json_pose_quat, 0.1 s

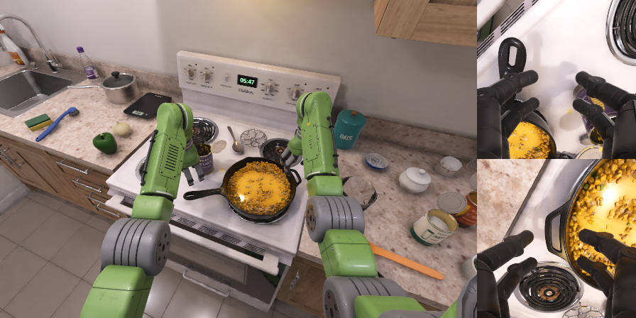R 626 -272 1003, 0 0 -100, -14 99 0, 50, tips 18 -33 147, 18 33 146, -18 33 147, -18 -33 146. L 633 99 1010, 12 -1 -99, 91 40 11, 42, tips 18 29 146, 18 -29 146, -18 -29 146, -18 29 146. Base. Head -6 46. Camera 116 -9 1602, 69 -7 -72, -10 -99 0
{"right": {"position": [0.626, -0.272, 1.003], "rotation": [0.002, -0.071, 0.997, 0.000], "gripper": 0.050, "thumb": [0.018, -0.033, 0.147], "index": [0.018, 0.033, 0.146], "middle": [-0.018, 0.033, 0.147], "ring": [-0.018, -0.033, 0.146]}, "left": {"position": [0.633, 0.099, 1.010], "rotation": [0.054, 0.548, 0.834, 0.027], "gripper": 0.042, "thumb": [0.018, 0.029, 0.146], "index": [0.018, -0.029, 0.146], "middle": [-0.018, -0.029, 0.146], "ring": [-0.018, 0.029, 0.146]}, "base": [0.000, 0.000, 0.000], "head": [-0.105, 0.800]}

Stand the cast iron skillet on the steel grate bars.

{"right": {"index": [0.018, 0.033, 0.147], "ring": [-0.018, -0.033, 0.147]}, "left": {"position": [0.599, 0.060, 1.005], "rotation": [0.019, 0.623, 0.782, 0.008], "gripper": 0.041}}
